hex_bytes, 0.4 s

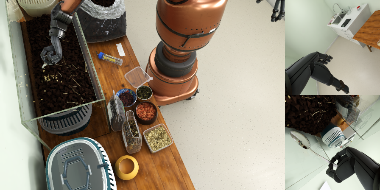R -366 804 595, -73 20 -66, 67 38 -63, 0, tips 14 31 90, 16 40 91, 5 38 52, -8 36 47. L 490 549 682, 0 100 0, -35 0 94, 81, tips 13 10 103, 18 -89 104, 3 -89 105, -11 -90 102. Camera 1180, 6 87 49, 100 -7 0

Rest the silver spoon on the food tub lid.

8127FB8077F680184FFFF800800800800800800800800800800800800800800800800800800000800800800800800800800800800800800800
